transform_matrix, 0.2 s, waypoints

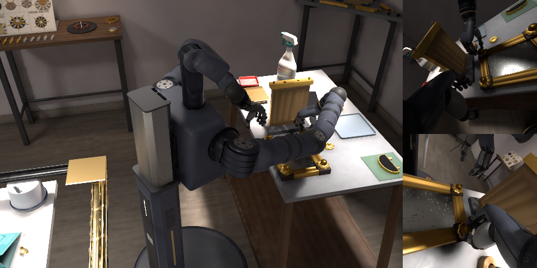R 602 -22 804, 0 0 -100, -52 85 0, 17, tips 15 31 124, 21 64 125, 4 63 125, -12 59 122, -28 61 109. L 407 80 854, 0 0 -100, -100 1 0, 58, tips 15 -10 124, 21 -84 126, 4 -83 125, -12 -84 122, -28 -86 109. Base. Camera -561 -975 1887, 44 67 -60, 83 -56 -2
right matrix: -0.855 -0.519 -0.004 0.602 -0.519 0.855 -0.002 -0.022 0.004 0.000 -1.000 0.804; gripper: 0.017; thumb: 0.015 0.031 0.124; index: 0.021 0.064 0.125; middle: 0.004 0.063 0.125; ring: -0.012 0.059 0.122; little: -0.028 0.061 0.109
left matrix: -0.007 -1.000 0.000 0.407 -1.000 0.007 0.001 0.080 -0.001 0.000 -1.000 0.854; gripper: 0.058; thumb: 0.015 -0.010 0.124; index: 0.021 -0.084 0.126; middle: 0.004 -0.083 0.125; ring: -0.012 -0.084 0.122; little: -0.028 -0.086 0.109
base: 0.000 0.000 0.000

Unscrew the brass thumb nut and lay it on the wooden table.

right matrix: -0.854 -0.521 -0.004 0.602 -0.521 0.854 -0.002 -0.021 0.004 0.000 -1.000 0.805; gripper: 0.002; thumb: 0.015 0.035 0.123; index: 0.021 0.062 0.124; middle: 0.004 0.062 0.124
left matrix: -0.006 -1.000 0.000 0.407 -1.000 0.006 0.000 0.080 0.000 0.000 -1.000 0.854
